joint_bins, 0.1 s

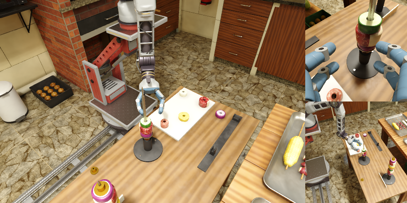R joints 37 63 125 8 -66 91, 636 -384 179, 58 -61 -53, -72 -69 0, 63, tips 19 -40 147, 18 40 147, -18 39 146, -18 -39 146. Torso joints 555. Base. Camera 1068 -861 826, -49 55 -68, 77 63 -4

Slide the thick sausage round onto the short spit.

123 136 127 128 123 129 129 128 128 128 128 128 128 128 128 128 128 128 128 128 128 128 128
